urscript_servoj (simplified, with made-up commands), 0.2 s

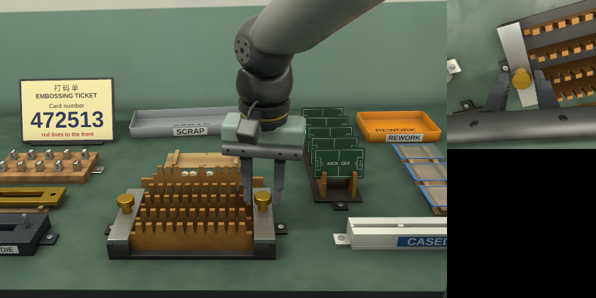R joints -32 6 5 119 0 55 -133, 355 235 868, 0 0 -100, 17 99 0, 33. Torso joints 342. Camera -205 260 1239, 88 5 -47, 4 -100 -3
servoj([-0.5630, 0.1014, 0.0824, 2.0815, -0.0075, 0.9574, -2.3234])
rq_move(180)
set_torso([0.342])

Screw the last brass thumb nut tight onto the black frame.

servoj([-0.5632, 0.1014, 0.0823, 2.0814, -0.0076, 0.9576, -2.3249])
rq_move(246)
